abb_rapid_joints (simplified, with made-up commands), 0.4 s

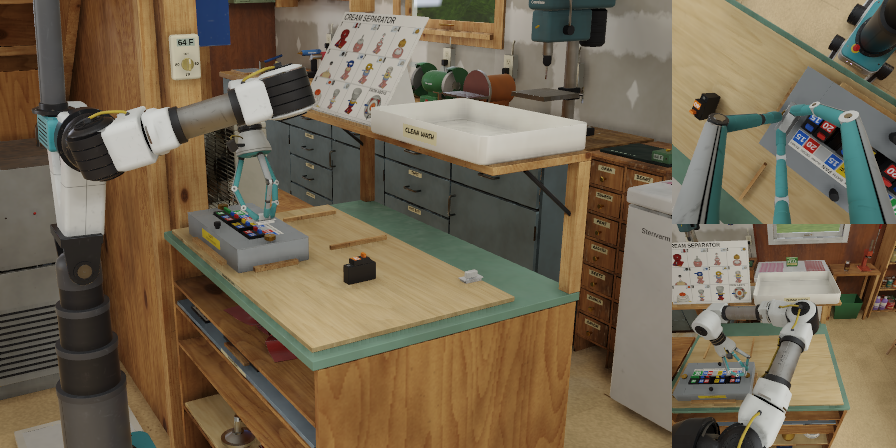R joints 111 28 -104 107 -80 99 164, 429 -102 1009, 0 -32 -95, -3 95 -32, 20, tips 0 -10 196, 19 6 198, -19 5 198. Torso joints 346. Base. Camera -299 -1802 1558, 46 84 -30, 88 -48 -1
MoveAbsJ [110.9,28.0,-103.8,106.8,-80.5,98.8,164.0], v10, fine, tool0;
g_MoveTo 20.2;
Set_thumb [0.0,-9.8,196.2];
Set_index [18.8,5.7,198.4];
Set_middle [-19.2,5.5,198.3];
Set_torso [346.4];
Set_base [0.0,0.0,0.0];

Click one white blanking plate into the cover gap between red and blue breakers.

MoveAbsJ [110.1,15.4,-105.2,99.8,-77.7,95.1,169.9], v300, fine, tool0;
g_MoveTo 5.6;
Set_thumb [0.0,-9.5,196.2];
Set_index [6.0,3.5,195.1];
Set_middle [-6.6,3.1,195.1];
Set_torso [345.6];
